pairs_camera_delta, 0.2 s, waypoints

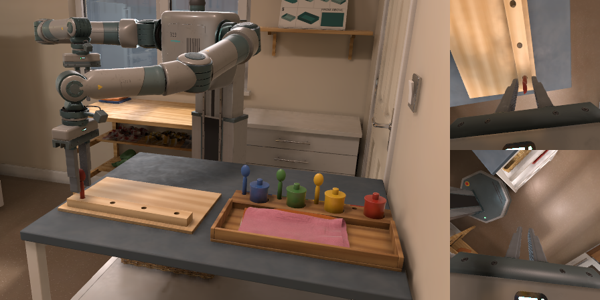R -538 -199 1617, -3 95 30, -89 11 -45, 16. L -379 90 1112, -3 95 31, -29 29 -91, 36. Base. Camera 505, 3 -95 -30

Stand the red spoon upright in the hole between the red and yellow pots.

R: position x=+0 y=+0 z=+0 | L: position x=+0 y=+3 z=+1 rotation rx=-0.1 ry=-0.1 rz=+0.2 | base forward=+0 left=+0 turn_left=+0.0
